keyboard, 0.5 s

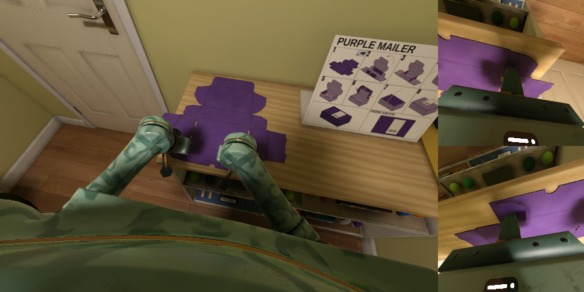R 59 548 243, 7 94 33, -97 0 23, 0. L -136 545 288, 8 94 33, -98 0 21, 0. Base. Camera 570, 0 88 48, 100 0 0

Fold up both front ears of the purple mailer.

L> a48 f14 w10
